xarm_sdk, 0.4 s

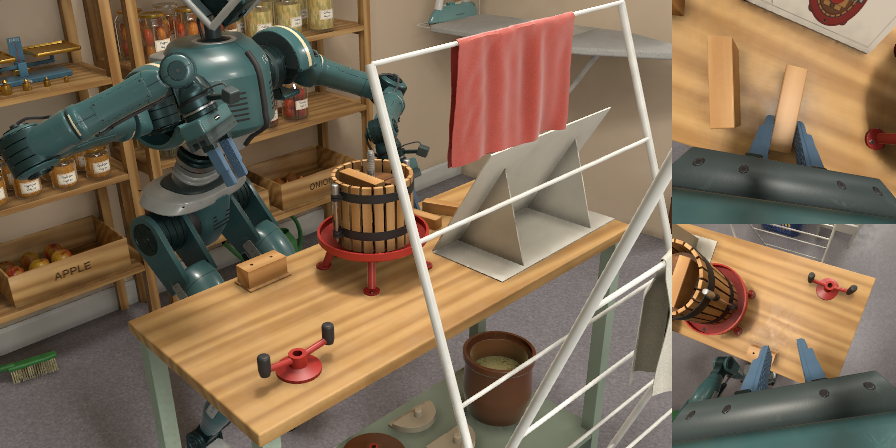R 340 -327 281, 40 11 -91, 26 -97 0, 36. L 436 176 23, 40 -8 -91, -16 -99 1, 28. Base. Camera 1204 -1293 768, -51 75 -42, 84 54 -5
right.set_servo_cartesian([340.3, -327.3, 281.4, -179.9, -24.7, 14.8])
right.set_gripper_position(278)
left.set_servo_cartesian([436.3, 176.4, 23.1, 179.3, -24.1, -9.0])
left.set_gripper_position(216)
base.move(0.0, 0.0, 0.0)

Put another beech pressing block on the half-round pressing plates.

right.set_servo_cartesian([340.4, -327.4, 281.4, -179.9, -24.7, 14.8])
left.set_servo_cartesian([436.3, 176.4, 28.6, 179.3, -24.1, -9.0])
left.set_gripper_position(2)
